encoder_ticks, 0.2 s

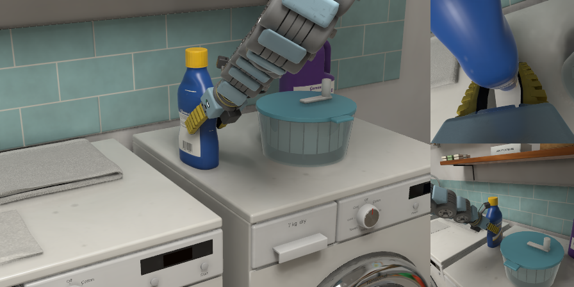R joints 14 -11 -18 27 6 -11 -50, 465 57 100, 74 1 -68, 1 -100 0, 54. Torso joints 577. Base. Camera -711 724 537, 81 -48 -34, -51 -86 -1
2210,1921,1846,2358,2114,1920,1481,54,577,0,0,2048

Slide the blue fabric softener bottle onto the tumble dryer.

2221,1933,1853,2353,2113,1914,1487,50,577,0,0,2048
